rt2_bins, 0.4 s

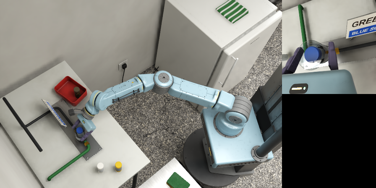R 874 -10 107, 68 37 -63, 48 -88 0, 67. Base. Camera 707 643 1583, -11 -48 -87, -99 13 5

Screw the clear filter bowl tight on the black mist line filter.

0 129 135 127 130 128 173 158 128 128 128
